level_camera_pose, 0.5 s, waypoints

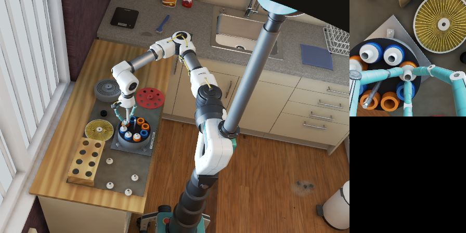R -43 1491 1166, 0 100 0, -24 0 97, 21, tips 0 -17 198, 15 9 199, -14 8 199. Base. Camera 1610, 11 77 63, 99 -14 0
R489873541500600500476500597021t500500500i500500500m500500500 B500500500

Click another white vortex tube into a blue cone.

R489865538500600500476500597027t500498501i503501500m497501501
